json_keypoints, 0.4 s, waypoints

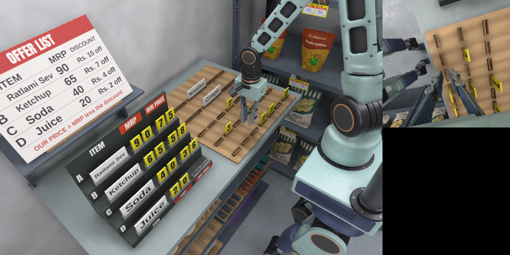R 372 -31 114, 0 1 -100, 100 2 0, 20. Base. Camera -25 639 847, 52 -48 -70, -75 -66 -10
{"arm": {"points": [372.9, -31.8, 234.2, 352.3, -31.3, 114.3, 392.3, -30.6, 114.1]}, "base": [0.0, 0.0, 0.000]}

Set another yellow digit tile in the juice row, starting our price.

{"arm": {"points": [364.6, -138.0, 216.9, 343.9, -138.4, 97.0, 383.9, -137.7, 96.8]}, "base": [0.1, 0.0, 0.000]}
